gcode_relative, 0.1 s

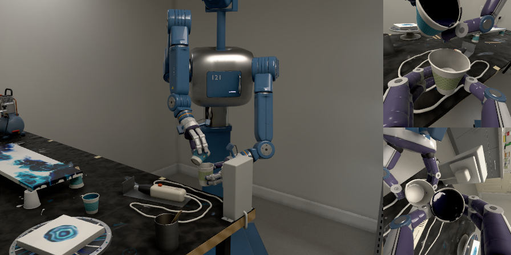R 600 -146 170, 67 29 -68, 69 9 72, 40, tips 0 -29 145, 12 28 146, -12 28 146. L 575 -120 77, 17 -92 -34, -98 -18 0, 45, tips 0 31 146, 12 -32 146, -12 -30 147. Camera 1845 -261 586, -97 6 -25, 7 100 -1

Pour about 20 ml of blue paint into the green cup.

T1 G91 G1 X-0.7 Y0.2 Z-0.6 A-1.7 B-1.6 C0.0 S25.0
T2 G91 G1 X0.0 Y0.0 Z0.0 A0.0 B0.0 C0.0 S30.4
